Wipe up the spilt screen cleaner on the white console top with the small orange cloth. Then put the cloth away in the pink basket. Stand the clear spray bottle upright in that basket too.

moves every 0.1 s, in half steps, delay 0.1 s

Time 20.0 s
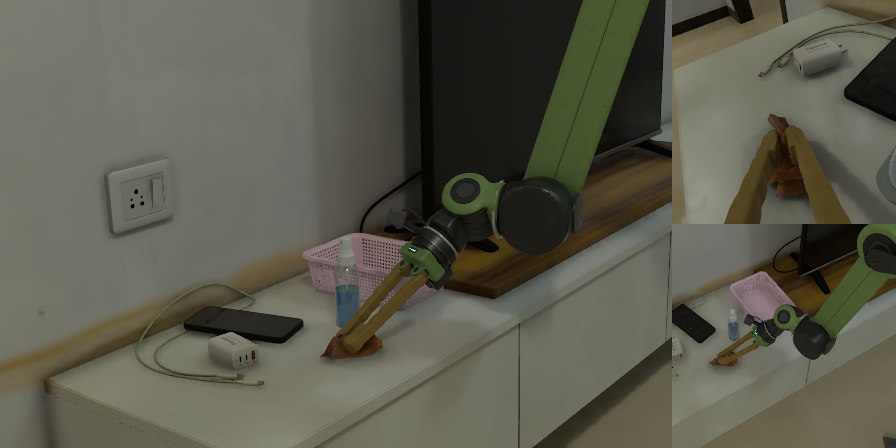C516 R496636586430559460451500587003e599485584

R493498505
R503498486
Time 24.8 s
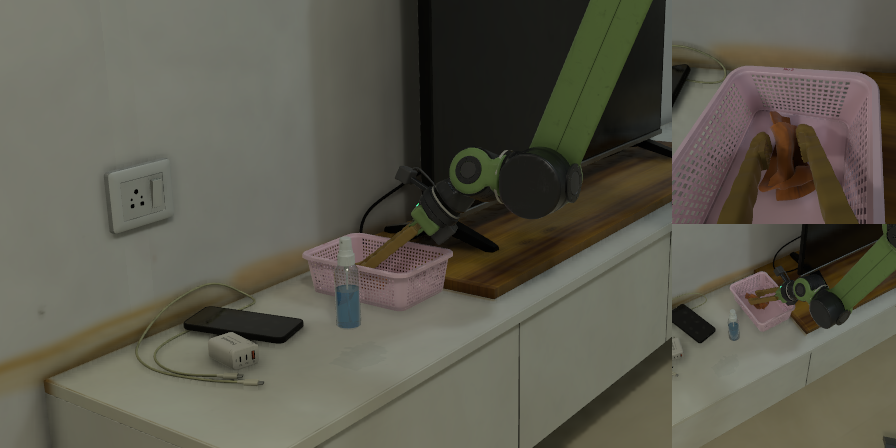C516 R501635654426564519525500597036e609483600

hold
hold
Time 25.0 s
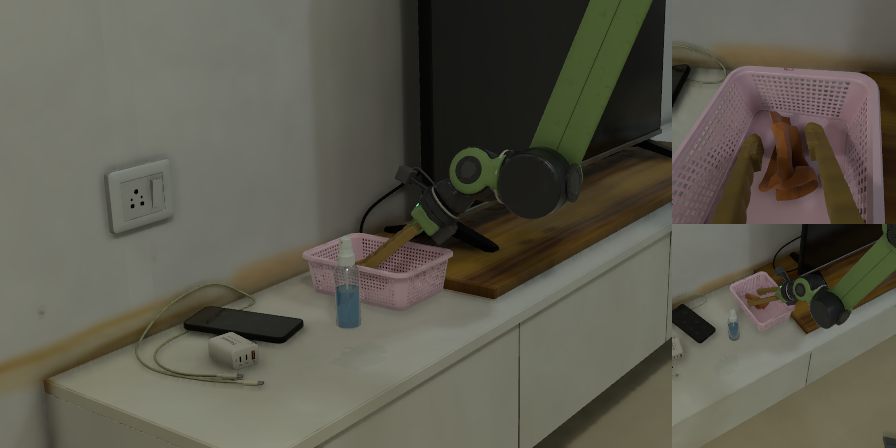C516 R501635654426564519525500597046e609483600

hold
hold
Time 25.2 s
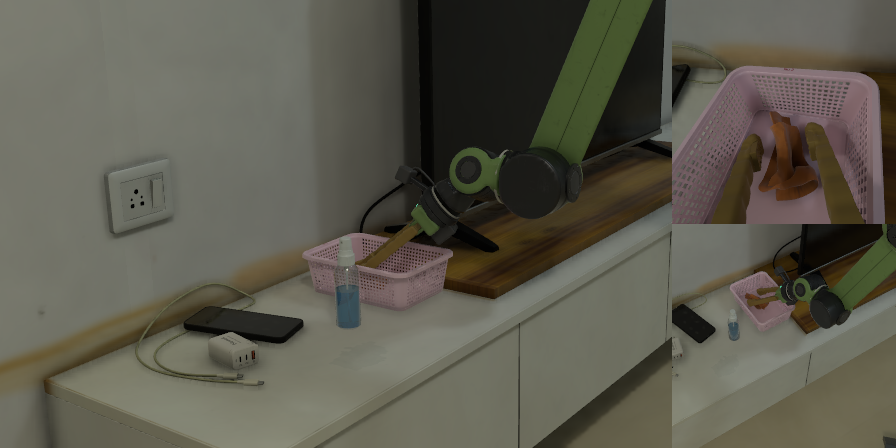C516 R501635654426564519525500597046e609483600

hold
R503490499
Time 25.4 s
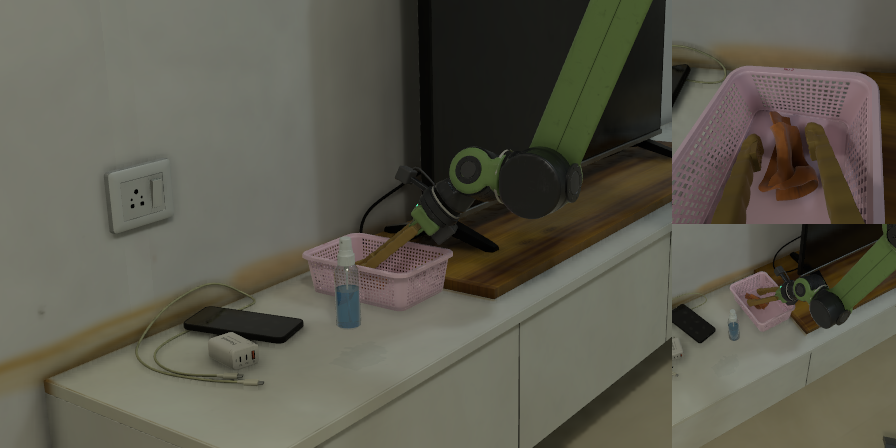C516 R501635654426564519525500597046e609483600

R506480497500500500503
R513464489502496501503
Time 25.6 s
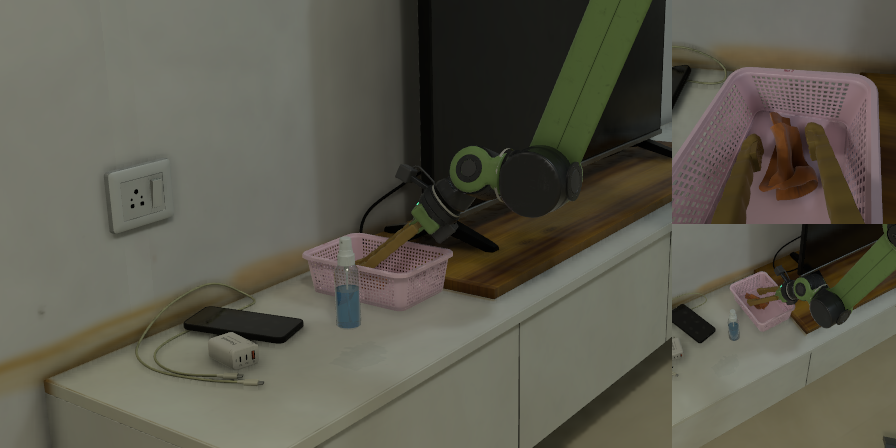C516 R502633654426564519525500597046e609481600

R519452478501492503506
R527440460502488505500
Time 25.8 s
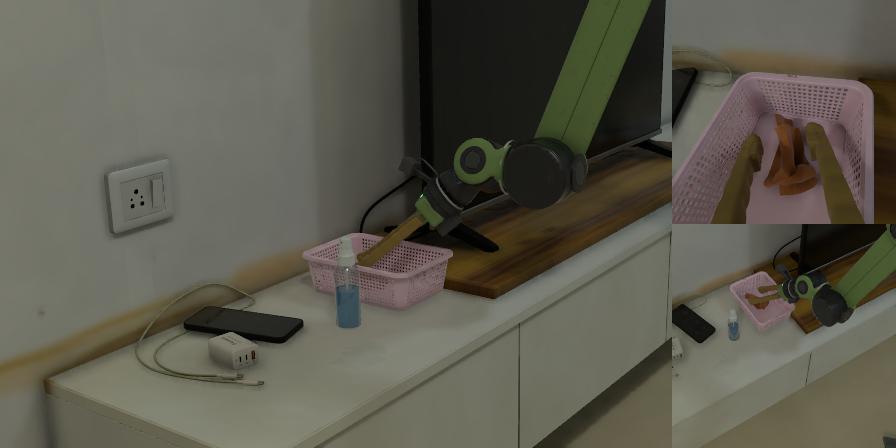C516 R504628652425564517522500598049e610476600

R529434443501482507507
R527436426501476507500
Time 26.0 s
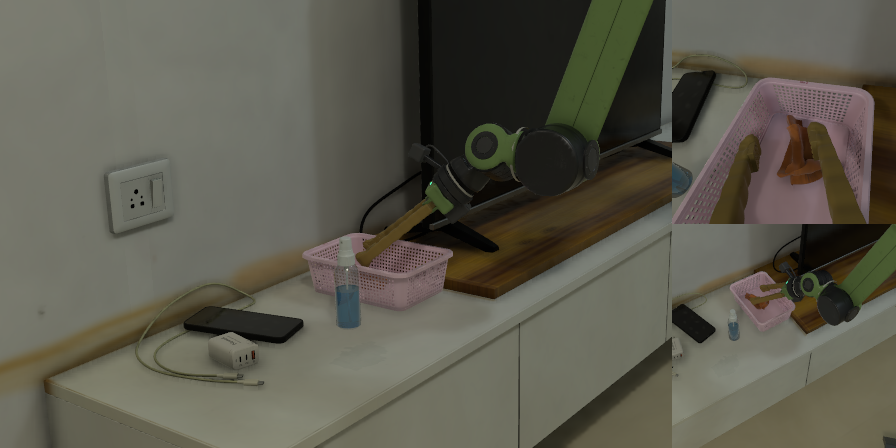C516 R507621646422562513516500599056e612469599

R523442414501472507505
R514450405500472509500
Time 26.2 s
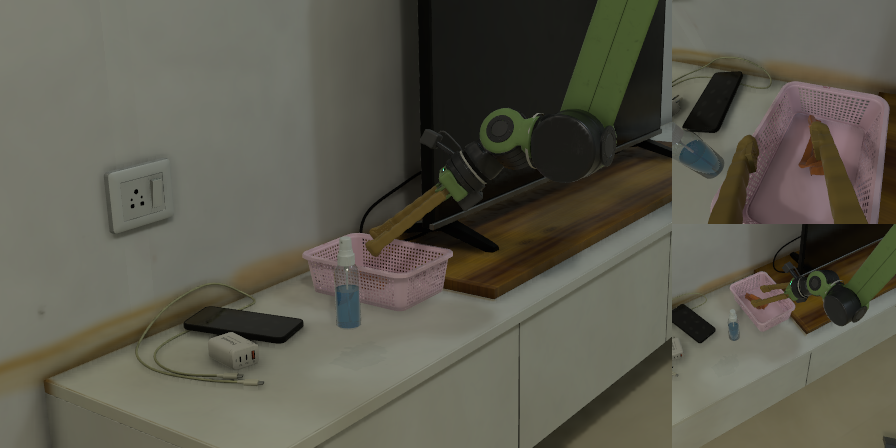C516 R509615637420560505507500600060e613463597

R508454399499474511504
R498462405500476509500
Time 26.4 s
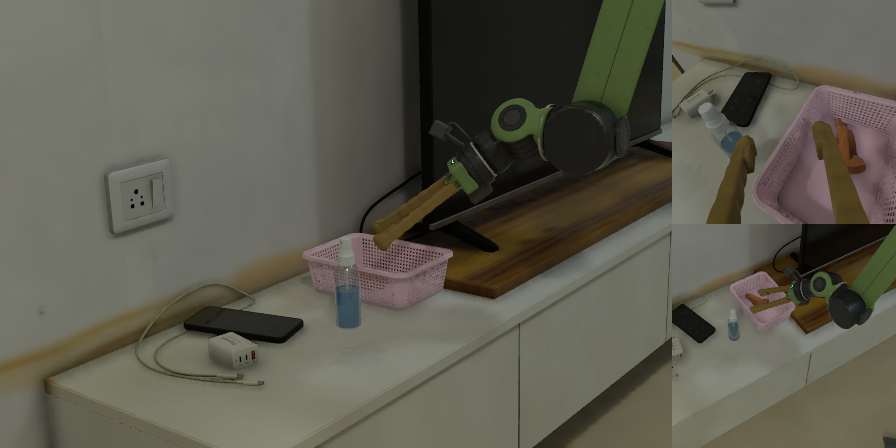C516 R510610626418557498497500600064e614459594

R493468418500478509500
R492478441499484506500
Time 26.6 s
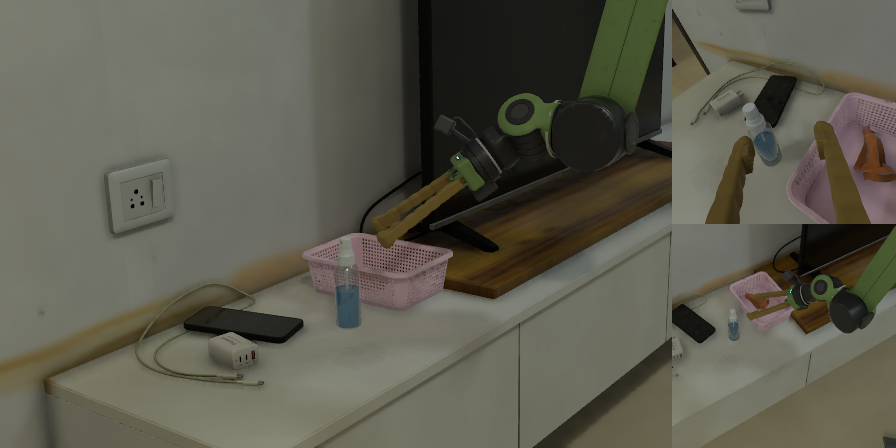C516 R510607617416554491489499599064e613457592

R494486462498492503500
R496492482
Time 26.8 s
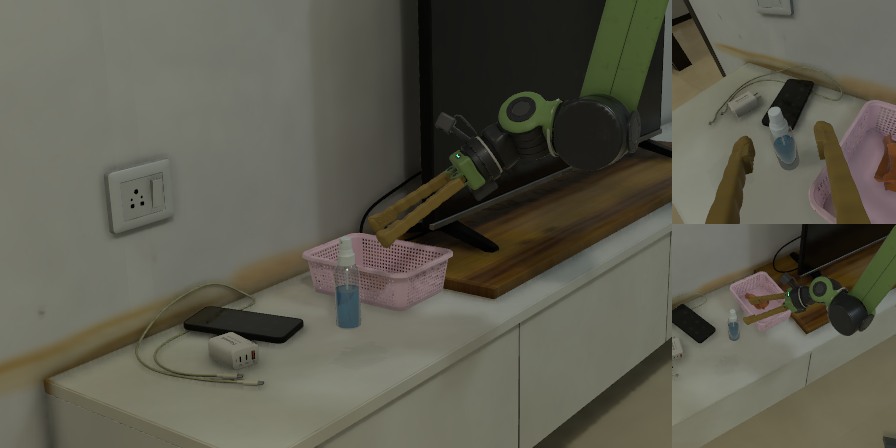C516 R509605613416553488486500599064e612456590

hold
hold
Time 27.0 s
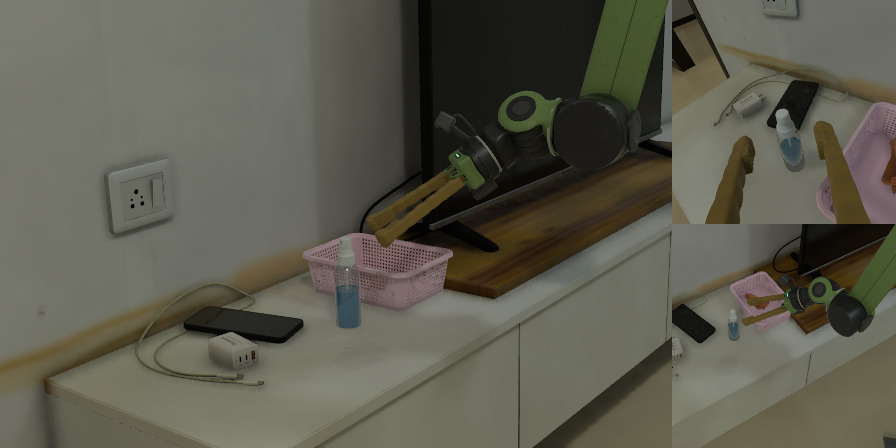C516 R509605612416553488486500599064e612456590

hold
R490506497500498500497
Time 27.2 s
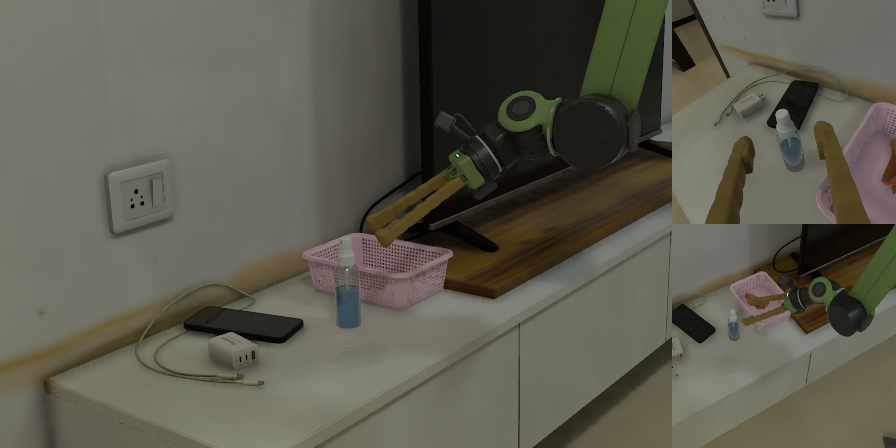C516 R509605612416553488486500599064e612456590

R478514495500498500487
R464524494
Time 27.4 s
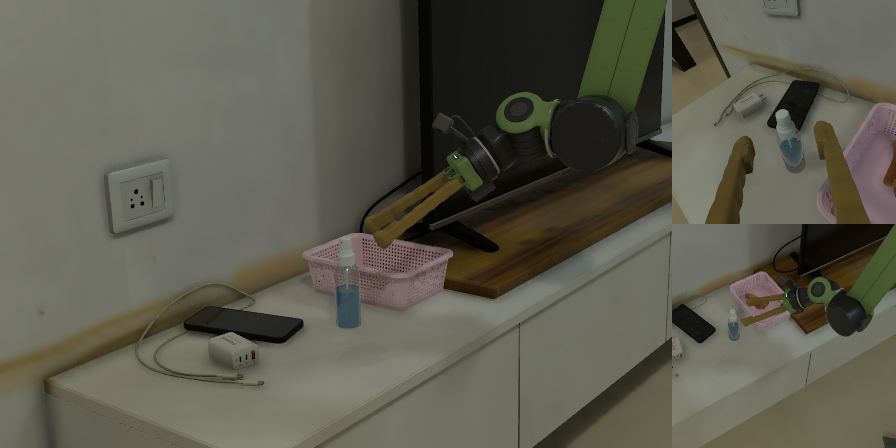C516 R507606612416553487485500599060e611458590

R456530492500500500487
R456530492
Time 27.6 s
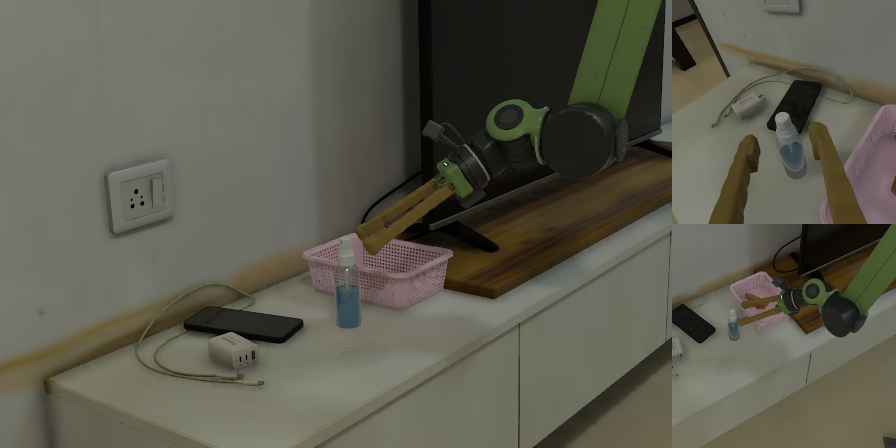C516 R502610611416553487485500599047e609462589

R464522494
R477516496
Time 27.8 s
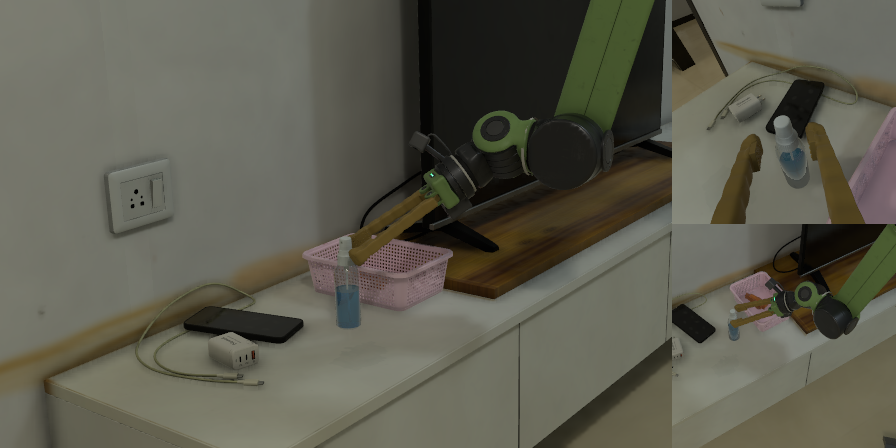C516 R498612611416553487485500599047e607465588

R486510497
hold
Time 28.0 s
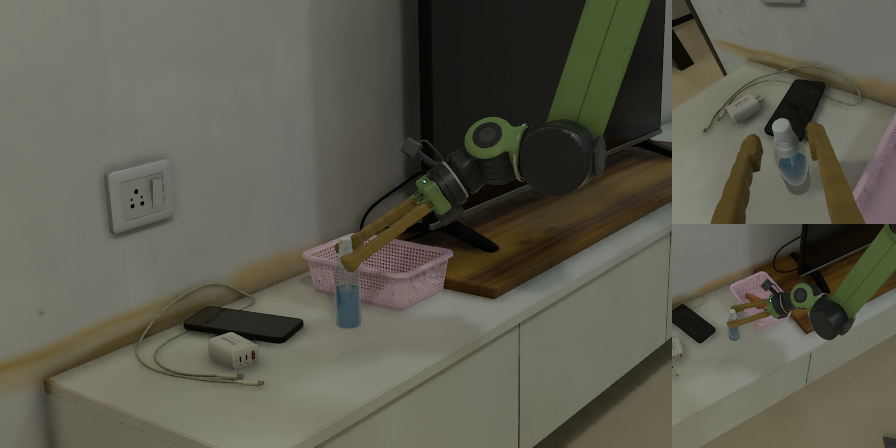C516 R496614610416553487485500599047e606467588

hold
R500498500500500500472
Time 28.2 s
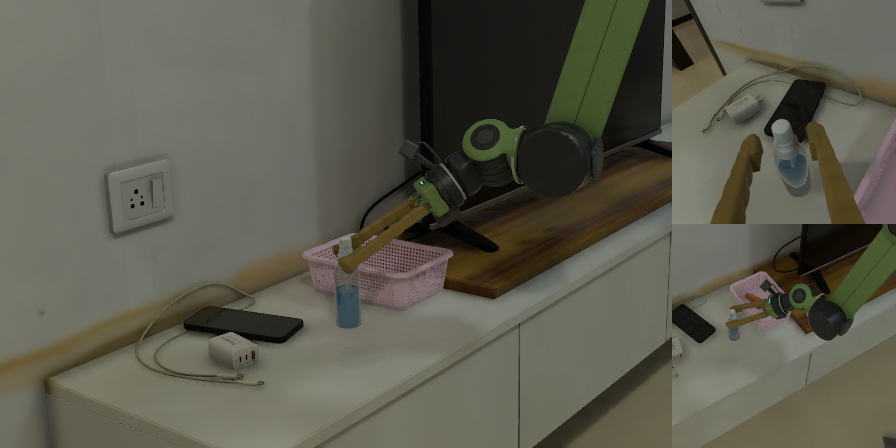C516 R496614610416553487485500599047e606467588

hold
hold
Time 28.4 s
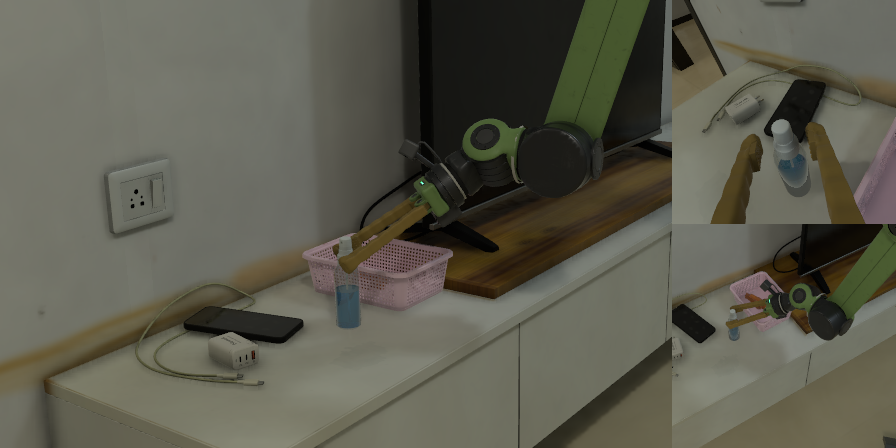C516 R496614610416553487485500599044e606467588

hold
hold
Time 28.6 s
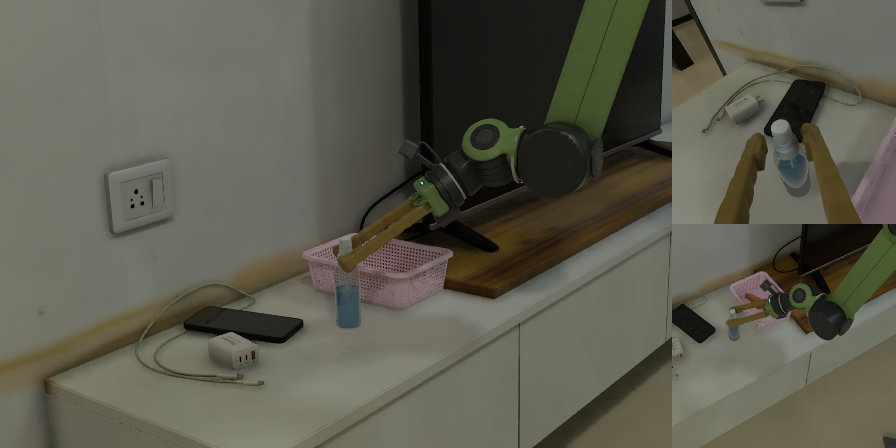C516 R496614610416553487485500599028e606467588

hold
hold
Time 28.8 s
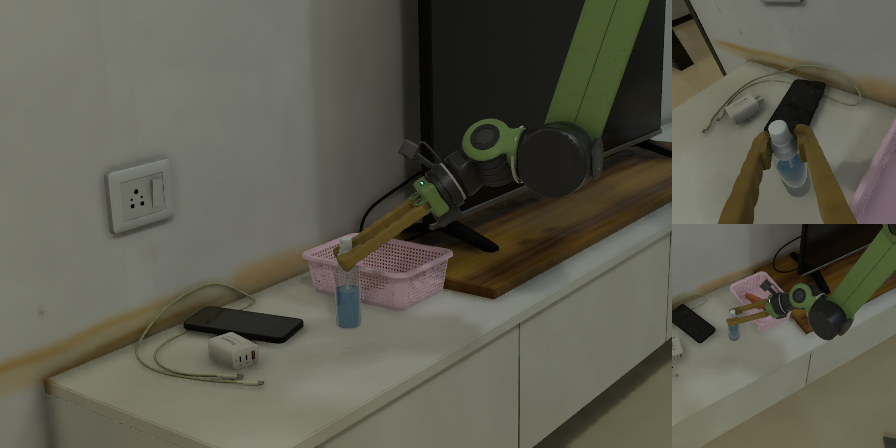C516 R496614611416553487485500599023e606467588

hold
hold
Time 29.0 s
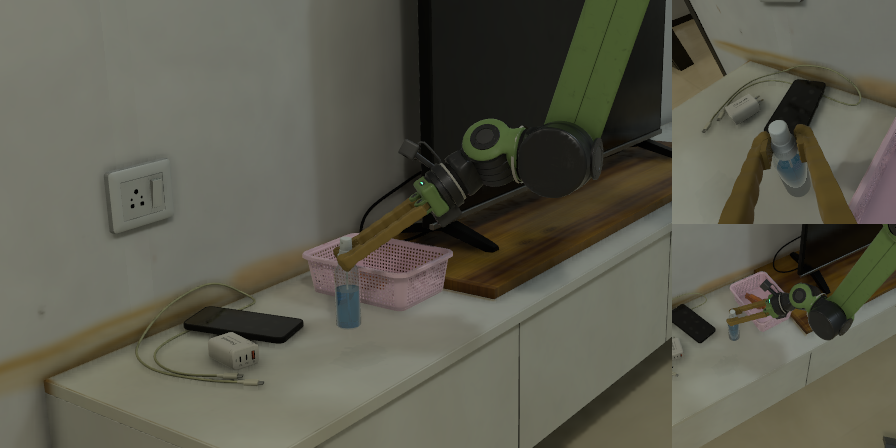C516 R496614610416553487485500599023e606467588

hold
R501484498
